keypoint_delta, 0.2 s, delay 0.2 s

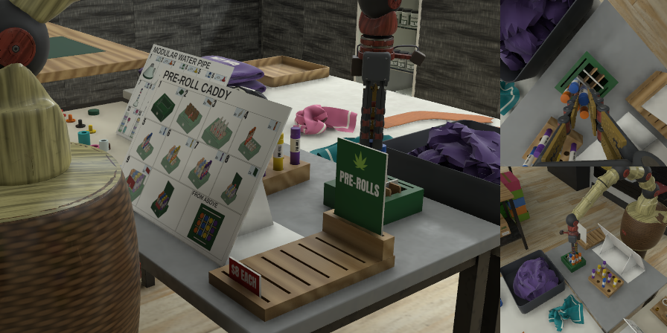R 245 446 1384, 0 100 0, -13 0 -99, 20. Base. Camera 598, 0 35 94, 100 0 0

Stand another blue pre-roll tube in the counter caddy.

R499516500500500494501500505
